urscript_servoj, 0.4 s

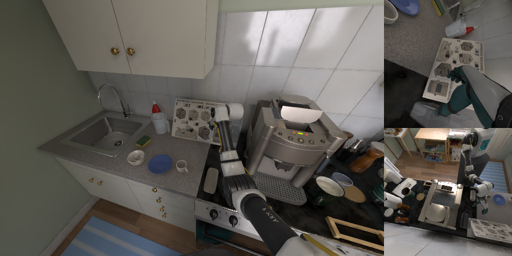R joints 46 6 80 10 -87 -53, 641 -302 1105, 24 -41 -88, 74 67 -11, 84, tips 15 -5 124, 21 94 125, 4 94 125, -12 94 122, -27 95 107. Torso joints 457. Base. Camera 68 -37 1576, 79 -14 -59, -18 -98 -1
servoj([0.8107, 0.1010, 1.3934, 0.1670, -1.5178, -0.9250])
rq_move(33)
set_thumb([0.015, -0.005, 0.124])
set_index([0.021, 0.094, 0.125])
set_middle([0.004, 0.094, 0.125])
set_ring([-0.012, 0.094, 0.122])
set_little([-0.027, 0.095, 0.107])
set_torso([0.457])
set_base([0.000, 0.000, 0.0000])

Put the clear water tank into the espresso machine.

servoj([1.0383, 0.2083, 1.1078, 0.2438, -1.4435, -1.2938])
rq_move(50)
set_thumb([0.014, -0.001, 0.125])
set_index([0.021, 0.093, 0.125])
set_middle([0.004, 0.092, 0.125])
set_base([0.000, 0.000, 0.0001])
